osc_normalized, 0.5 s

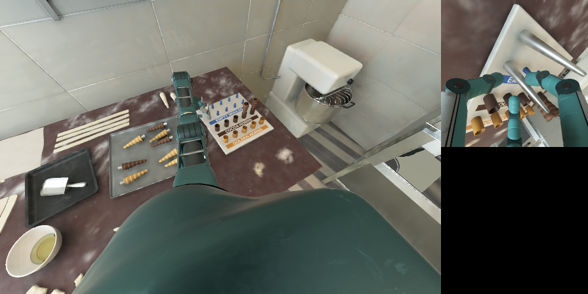R 639 -222 865, 6 -58 -81, 4 -81 59, 36, tips 0 -27 152, 23 13 152, -23 13 152. Base. Camera 89 -32 1472, 44 -24 -86, -48 -88 0

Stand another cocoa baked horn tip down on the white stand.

[-0.029, 0.468, 0.134, 0.335, -0.038, -0.236, 0.25, 0.000, -0.031, 0.000, 0.033, 0.018, 0.000, -0.027, 0.013, 0.000, 0.000, 0.000, 0.000]
